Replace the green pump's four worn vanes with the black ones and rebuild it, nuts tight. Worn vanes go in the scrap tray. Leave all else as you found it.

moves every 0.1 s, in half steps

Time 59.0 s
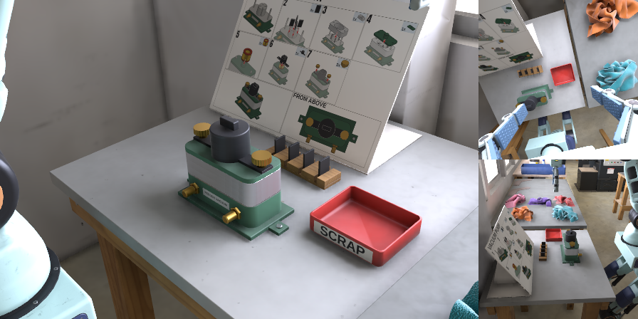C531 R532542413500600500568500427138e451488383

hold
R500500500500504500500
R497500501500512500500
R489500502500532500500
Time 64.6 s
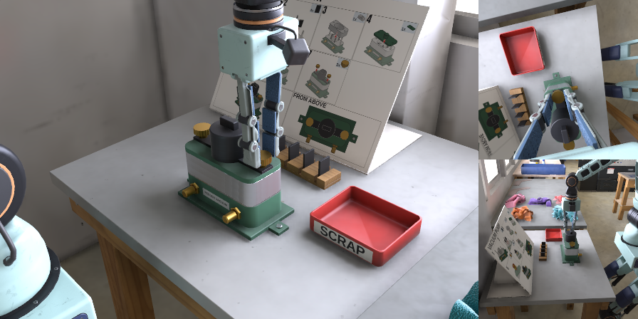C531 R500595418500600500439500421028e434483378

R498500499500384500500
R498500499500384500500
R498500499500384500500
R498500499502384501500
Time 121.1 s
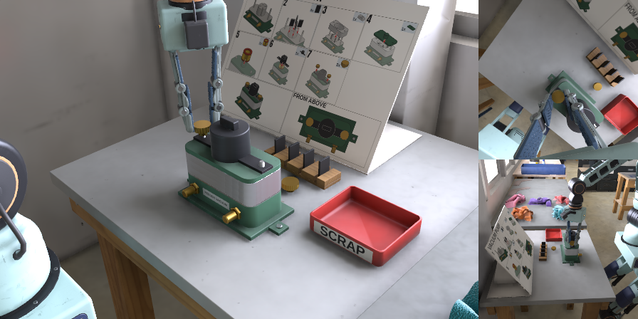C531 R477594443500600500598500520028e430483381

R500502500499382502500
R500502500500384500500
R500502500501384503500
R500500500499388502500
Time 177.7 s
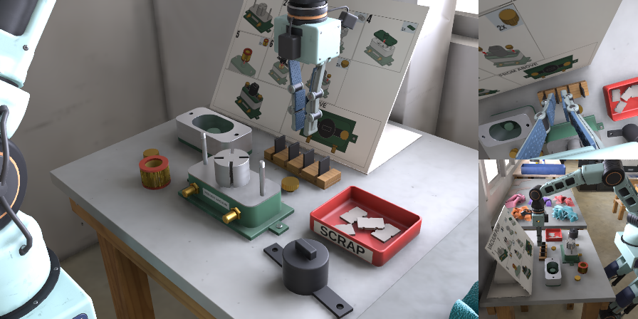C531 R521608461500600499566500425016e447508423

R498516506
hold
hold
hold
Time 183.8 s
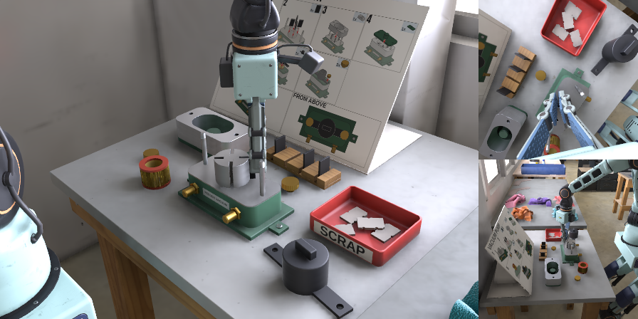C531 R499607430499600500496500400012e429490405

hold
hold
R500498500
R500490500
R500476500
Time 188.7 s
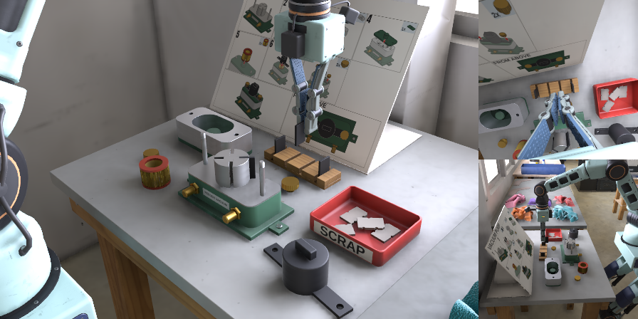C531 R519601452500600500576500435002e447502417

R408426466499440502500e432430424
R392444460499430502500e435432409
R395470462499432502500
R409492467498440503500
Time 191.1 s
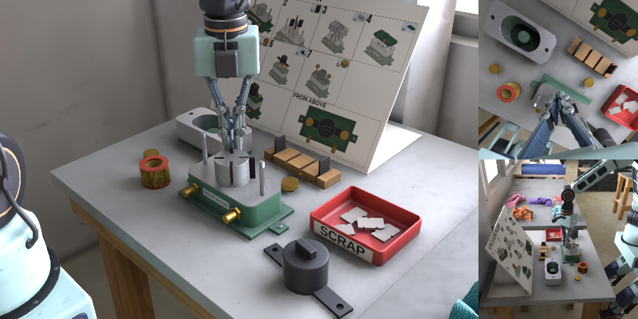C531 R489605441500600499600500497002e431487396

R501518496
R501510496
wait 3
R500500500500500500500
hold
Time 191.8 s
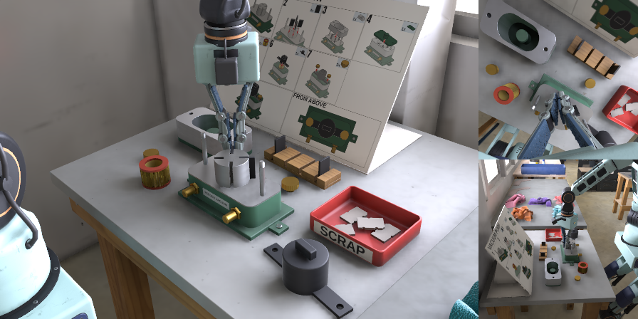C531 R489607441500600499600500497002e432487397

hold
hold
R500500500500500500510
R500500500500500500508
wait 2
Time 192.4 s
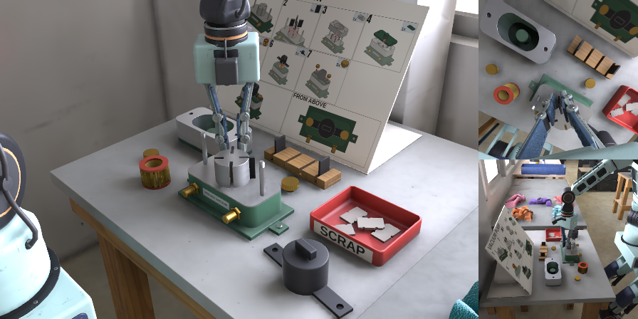C531 R489607441500600499600500497014e432487397

R500496500
R499486497
R499472497498502499500
R503454499
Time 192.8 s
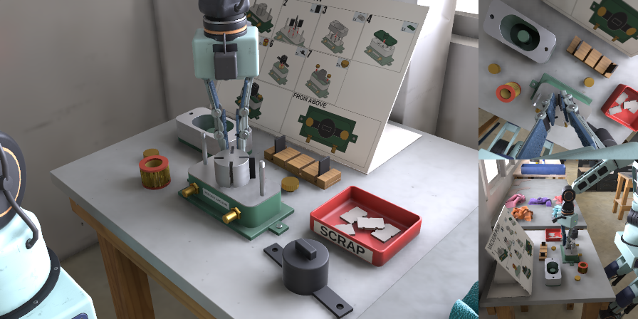C531 R489604441501600499600499497014e431486395

R511452509500510500500
R526468529500526500500
R545488551499544502503
R566500574500562500503
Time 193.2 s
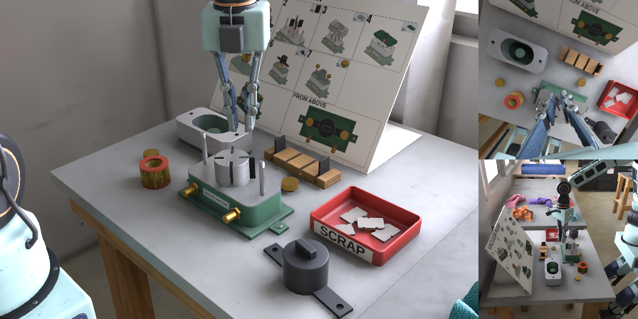C531 R493597445501600499598499483014e432488399

R577512584501572498500
R573534582501570498500
R561550567503560499500e538570585
R545554549503544499500
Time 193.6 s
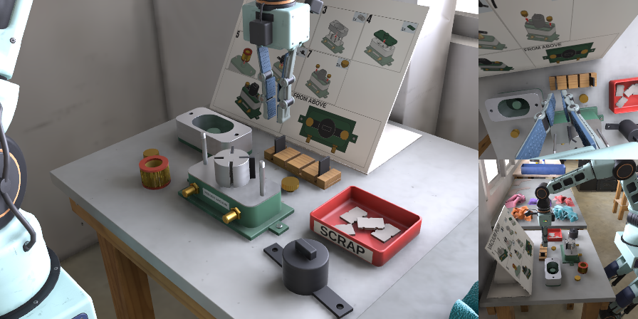C531 R510603464499600499574500433017e441503420

R527546528501526498500
R511530512504512498500
R502516504
R500504500501500498500
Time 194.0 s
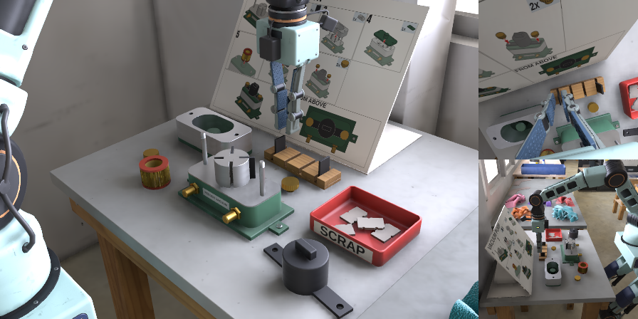C531 R513610468499600500565500424017e444508425

hold
hold
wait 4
R501502503
R501508503
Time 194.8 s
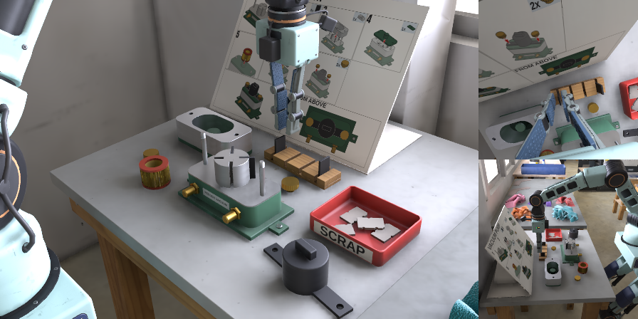C531 R514610468500600500565500424017e444508425

R501522503
R500532500
R501532498
R500526500
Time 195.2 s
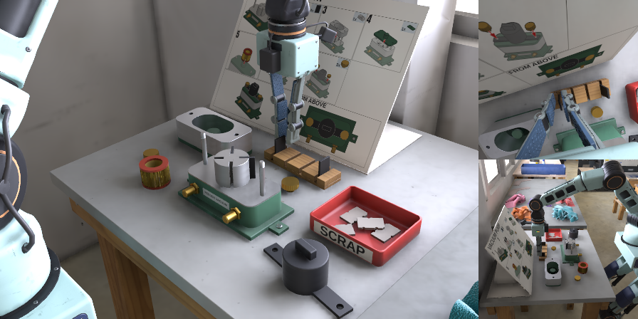C531 R514616468500600499565500424017e445510427

R500516500
R500508500
R500502500
hold
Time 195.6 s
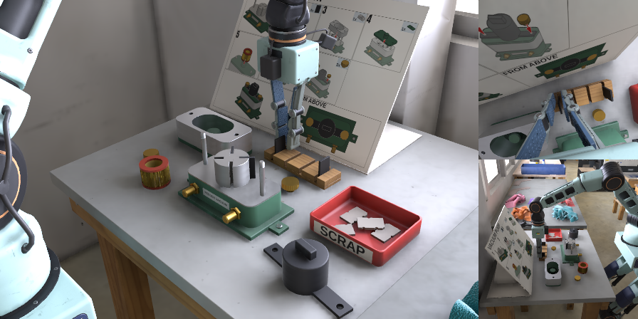C531 R514619468500600499565500424017e446511427

R499500502502500501483
hold
hold
hold
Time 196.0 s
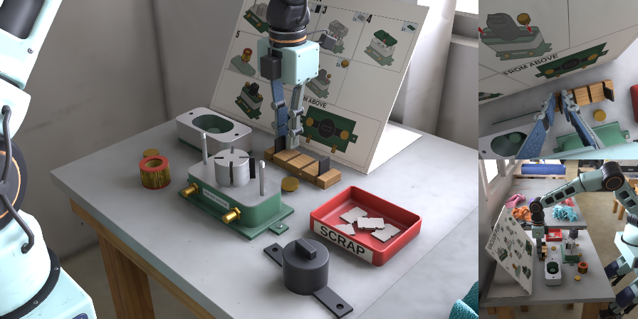C531 R514619468499600500565501424017e446511427

hold
hold
hold
hold
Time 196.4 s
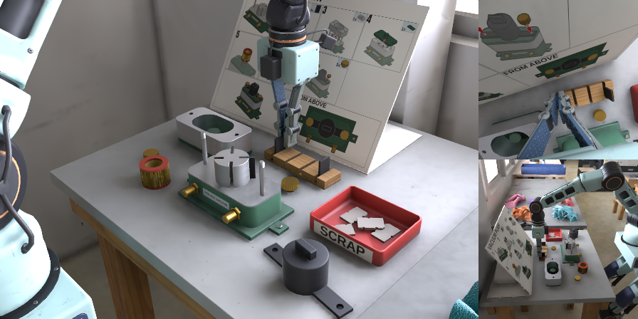C531 R514619468499600500565501424003e446511427

hold
hold
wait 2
R500492500
R501478498
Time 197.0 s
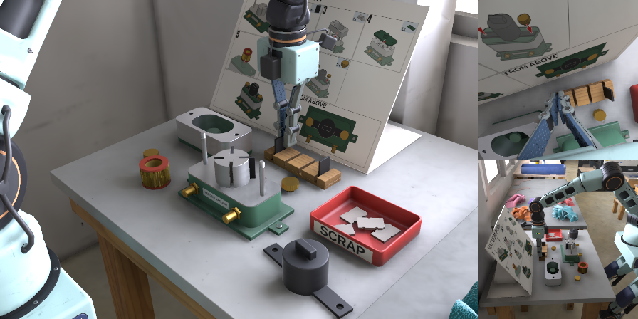C531 R514618468499600500565501424002e446511427

R498452496500504500500
R494428491500514500500
R486414474498536499500
R477410454498560499500e454456465
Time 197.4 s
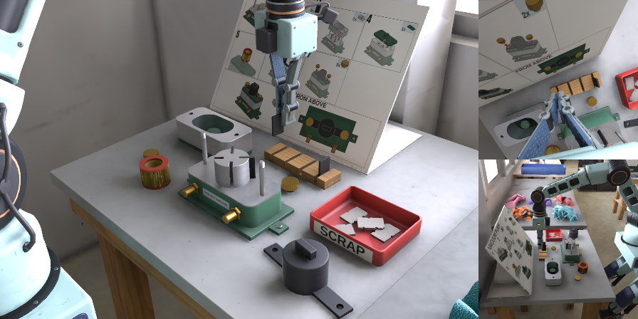C531 R512604465500600500554500416002e441504422

R469424439500582500500e446454462
R462442427499598502500e445458459
R460468423499604502500
R461488424499604502500
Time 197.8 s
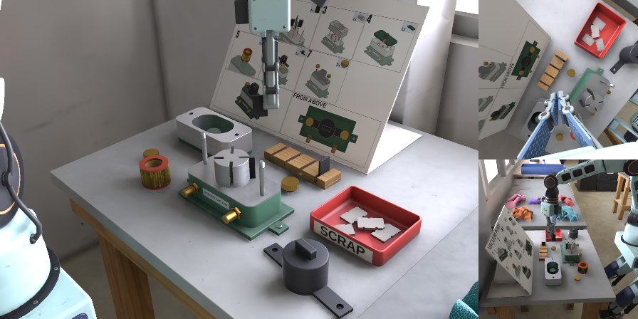C531 R504591450501600501488501401002e429494412

R461498424496604502500
R460500423496604502500e452482471
R460502423499604502500e449484472
R460500423500604500500e449486472
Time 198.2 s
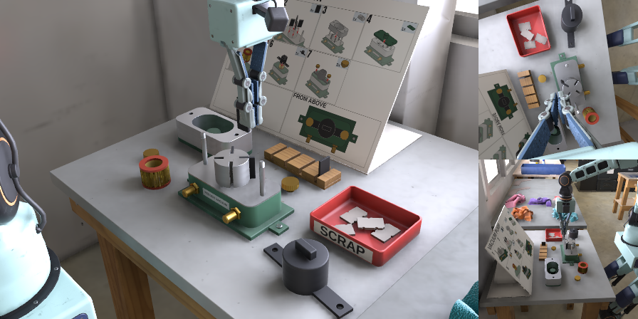C531 R496590434500600501421501439002e419489404

R464500431499594502500e452494483
R469502441499582502500e455502499
R478512457497560501500e466508511
R486520474497536501500
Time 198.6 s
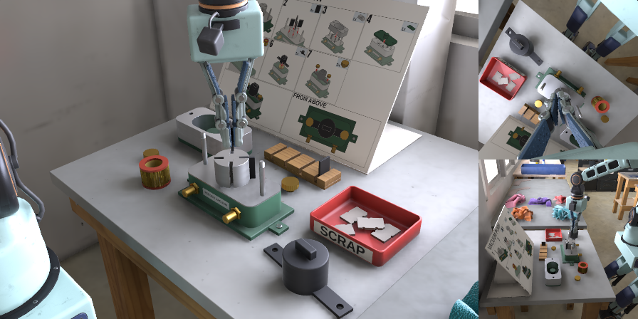C531 R489591421500600501400500495002e409489401

R494522487497518501500
R498516496
R500508500
hold
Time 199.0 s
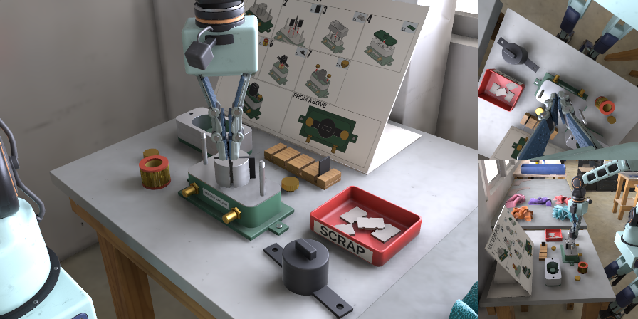C531 R488595419500600500400500503002e409490404

hold
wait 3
R500506500
R501512498503500499500
R501520498
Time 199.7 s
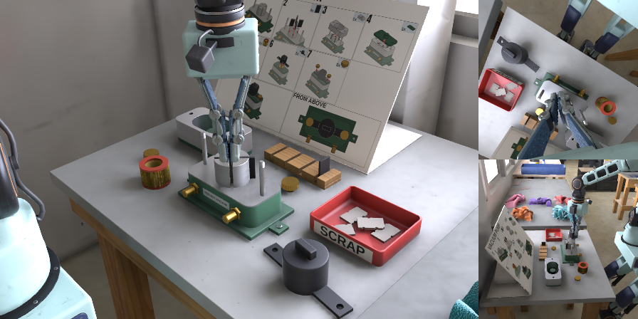C531 R488596419500600500400500503002e410490404

R498528499
R500532500
R500534500
R499532502
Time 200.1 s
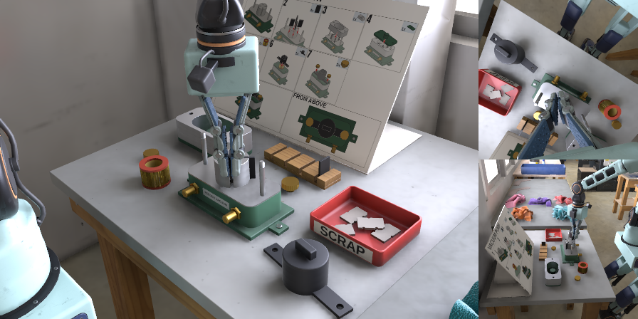C531 R488603419500600501400500503002e412491406

R501528503
R501518503
R501508503
R499504504
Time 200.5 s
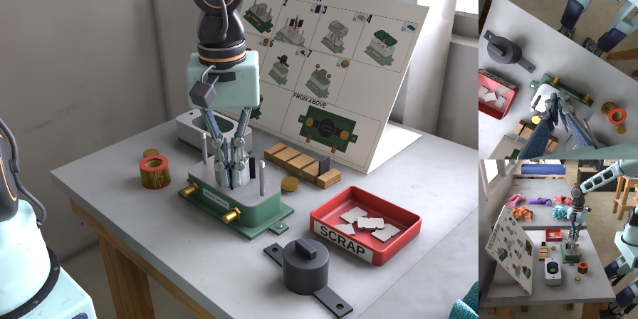C531 R488607419500600501400500503002e414491408

hold
R501500503
hold
R500500500500500500500
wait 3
R500500500500500500510
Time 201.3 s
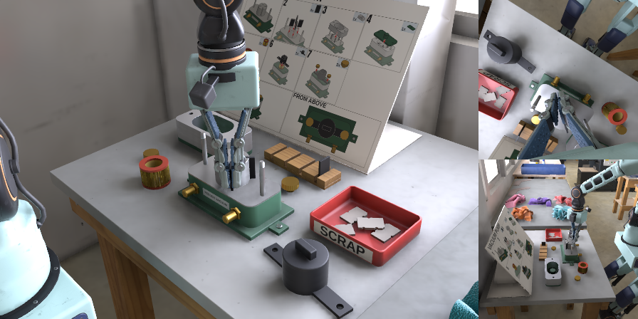C531 R488607419500600501400500503002e414492408

R500500500500500500508
hold
hold
hold
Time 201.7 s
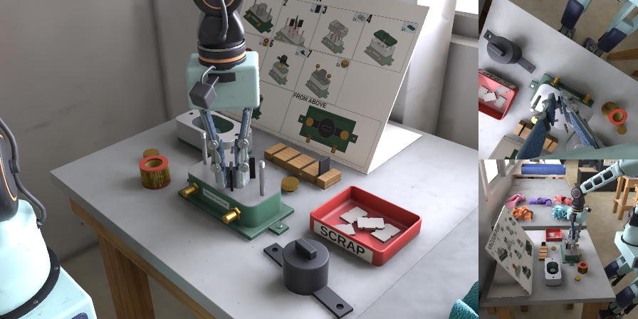C531 R488607419500600501400500503014e414492408

R499492502
R501482503
R502458504500498500500
R504436505500494500500
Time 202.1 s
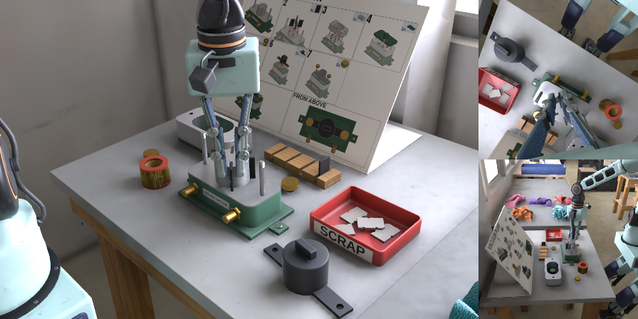C531 R489601420501600501400501502014e412491406

R514436512500474500500
R532452521500452500500
R550474530499428502500
R560490540499406502503e566504512
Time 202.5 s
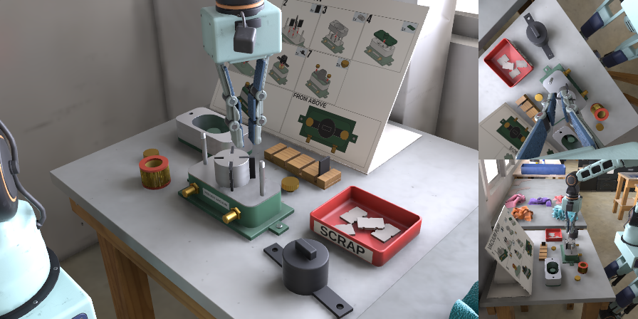C531 R497592425500600500409500459014e417488401

R569498545500396500500e565514528
R569500545501394498500e563518532
R569500545501394498500
R569502545501394498500
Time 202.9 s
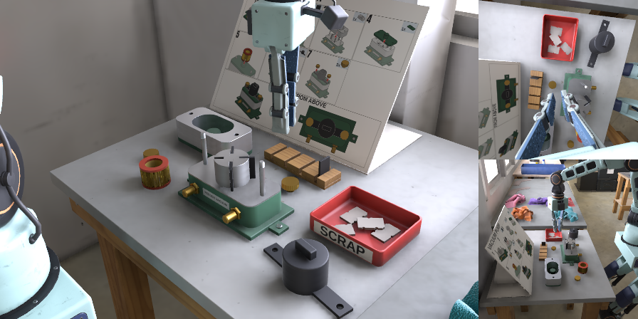C531 R512592435499600500466499406017e431492408

R570512546501394498500
R569524545501394498500
R564546542501400498500
R557564537501412498500e561546531
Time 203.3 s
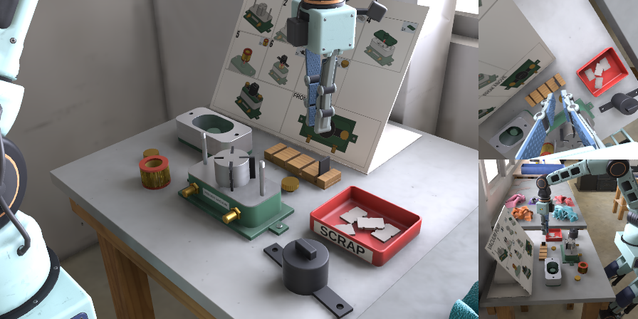C531 R524597444499600499533500406017e447500414

R543566529501434498500e547542526
R526556519501458498500e532530516
R512536508501478498500e516516508
R505520503501492498500e505506503
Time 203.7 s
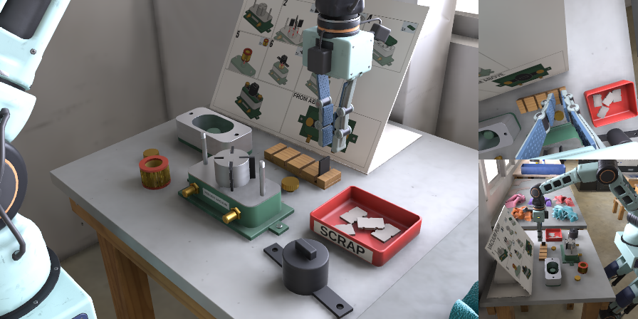C531 R531609448499600499565500424017e455507418

Re499500502
R500502500
hold
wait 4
R499502497
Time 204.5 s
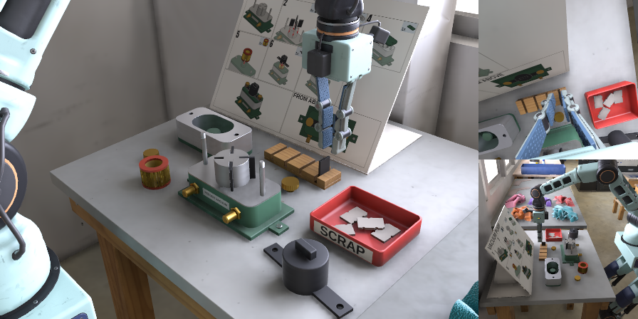C531 R531610448500600500565500424017e455507418

R501508496502498501500
R499520497
R499530497500500500500
R500532500
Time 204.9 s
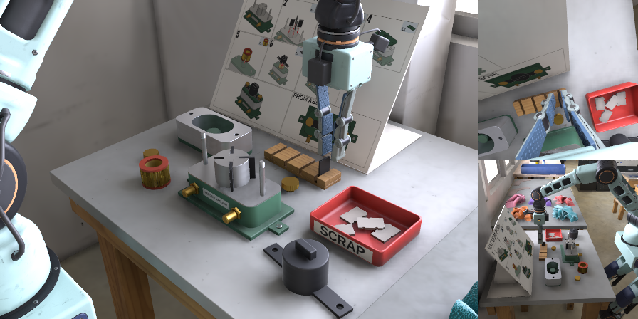C531 R531614448500600500566500425017e456508419

R500528500
R500518500
R500510500
hold
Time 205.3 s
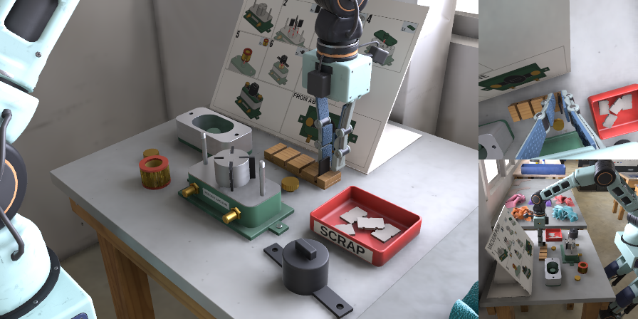C531 R531618448500600500566500424017e457510420

hold
R500498500500500500483
hold
R500500500
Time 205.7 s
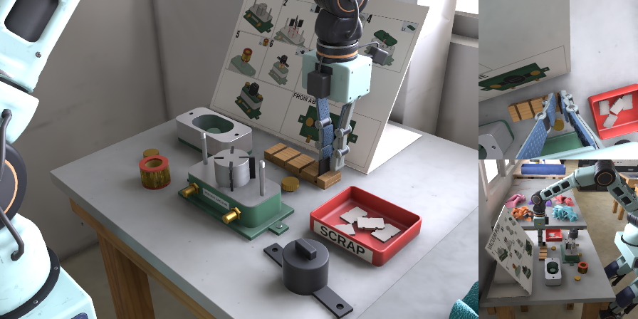C531 R531618448500600500566500424009e457510420

hold
hold
hold
hold
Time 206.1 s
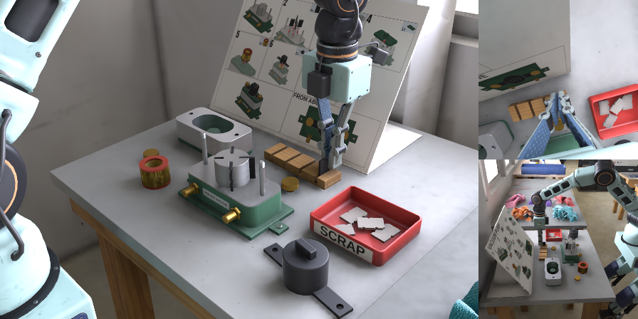C531 R531618448500600500566500424002e457510420

hold
R500492500
R500478500
R494452498500494500500
R486428496500482500500
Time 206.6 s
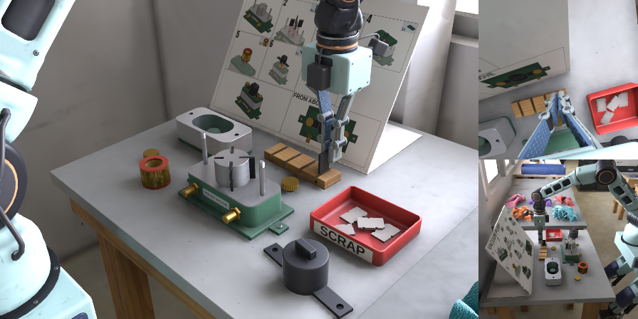C531 R531613447500600500567500426002e456507418

R466412490500456500500
R446410484500432500500e451442447
R431424478500414500500e447442439
R421444474499400502500
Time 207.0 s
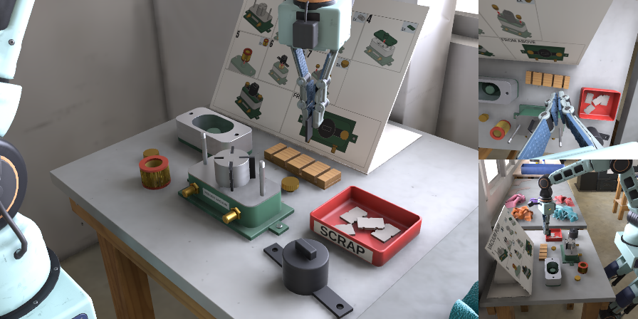C531 R522596445501600501590500456002e446495406

R419470473499394502500
R418490472497394501500
R417500474497394501500
R417500474499394502500
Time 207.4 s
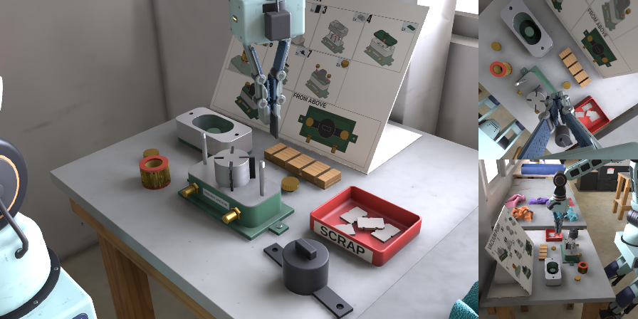C531 R502591438501600500590499543002e436486390

R419500473498394503500
R419500473499396502500
R427500476499406502500
R437502480499416502500
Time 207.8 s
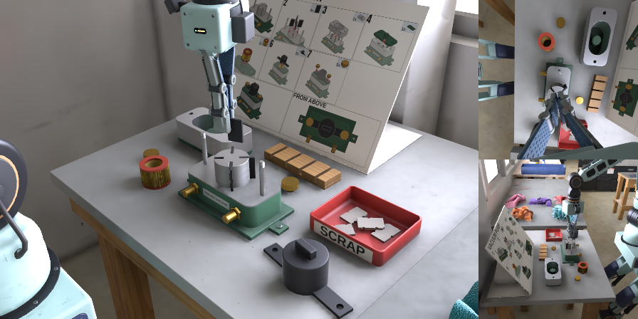C531 R485591433501600500535500594002e428482377

R454512486499440502500
R471522490499462502500
R486522496499482502500
R496516499
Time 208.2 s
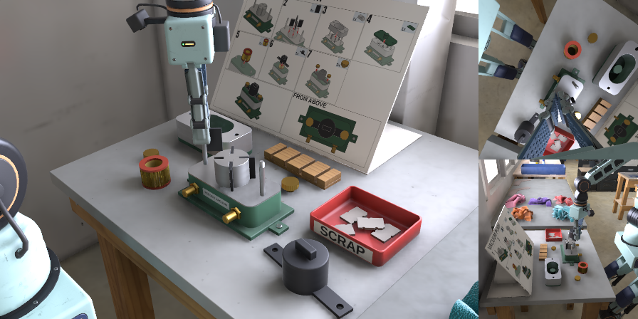C531 R478594430500600499503501600002e426481374

hold
hold
R500500500
hold
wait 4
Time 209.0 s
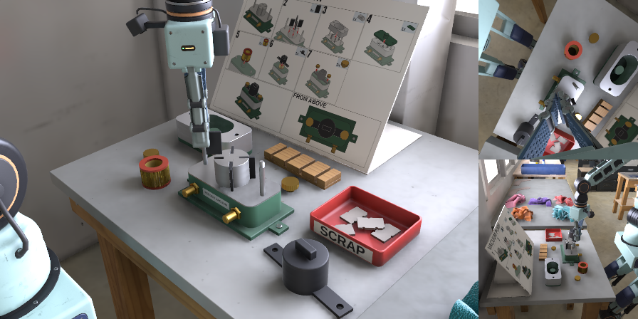C531 R477595430500600499503501600002e427481374

R502504501
R502510501503500499500
R500520500
R500528500
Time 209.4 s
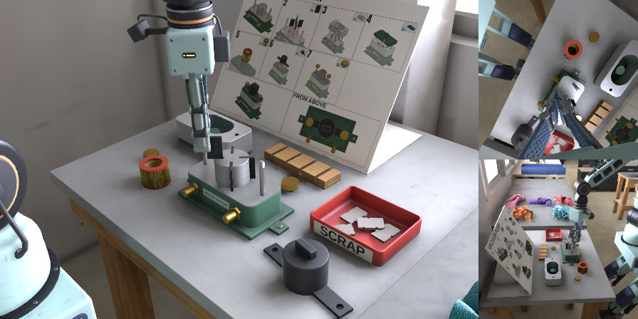C531 R478597431500600501503499600002e427481375

R500532500
R500532500
R501530498
R503526499
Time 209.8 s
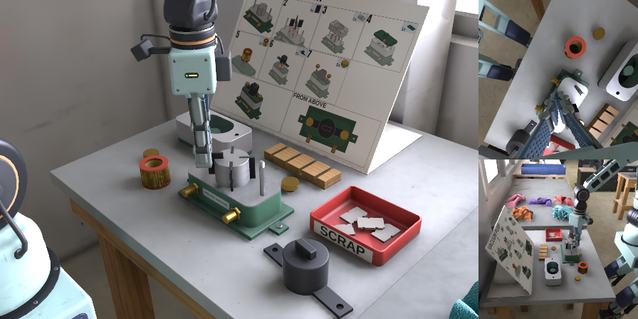C531 R478605431500600500503500600002e429482379

R504516501
R504510501
hold
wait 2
R500500500
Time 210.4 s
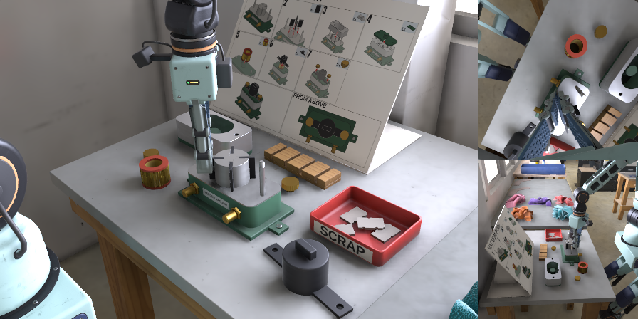C531 R478607431500600500503500600002e430483381

hold
hold
hold
R500500500500500500510
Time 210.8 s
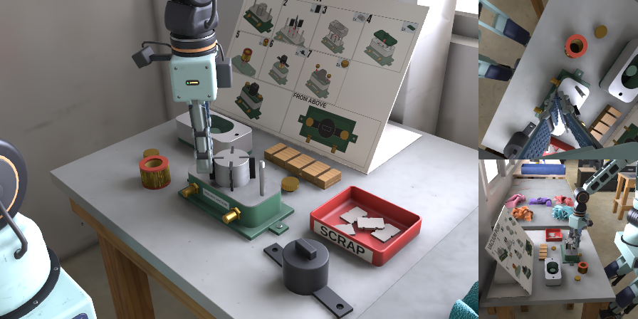C531 R478607431500600501503499600003e430483381

R500500500500500500508
hold
hold
R503496499
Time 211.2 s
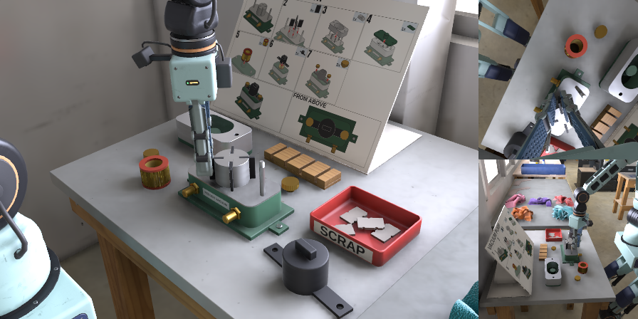C531 R478607431500600501503499600014e430483381

R503488499
R503474499
R502450501
R502434504
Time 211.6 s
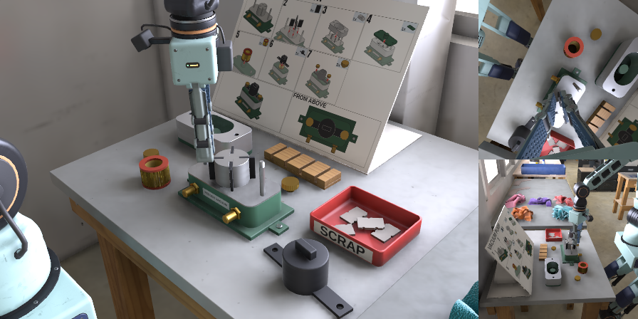C531 R479599431500600501503499600014e428482377

R501440510498504499500
R500460526497512501500
R500480555499524502500
R501496582500536500540
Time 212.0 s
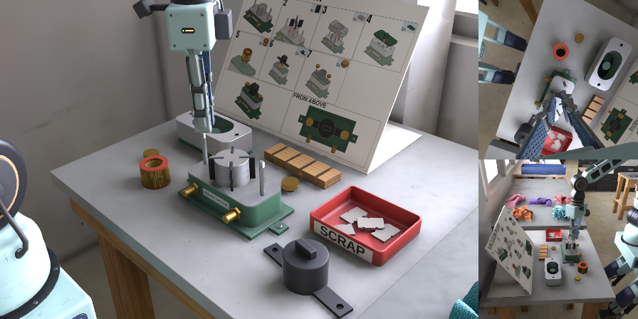C531 R479591439500600500517500599014e428482377

R501502604500546500540
R501508615500552500540
R501522618500554500540
R500540613500552500540
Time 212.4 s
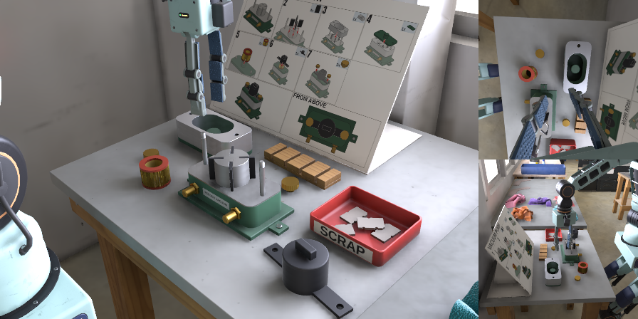C531 R479594464500600499553501585059e433487396

R499560600501544498538
R499566581503536499500
R501558556503526499500e505536558
R504542531503514499500
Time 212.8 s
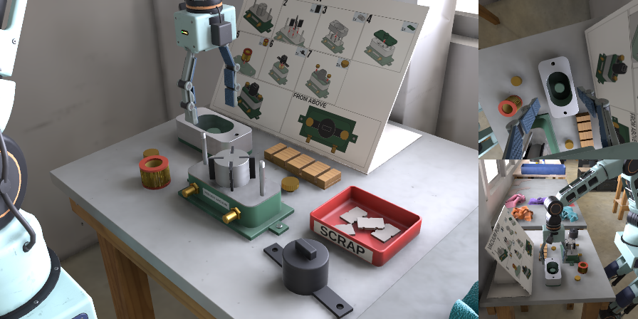C531 R479607480500600498572502569090e437497414

R501524513503506499500
R502510504
R500504500
hold
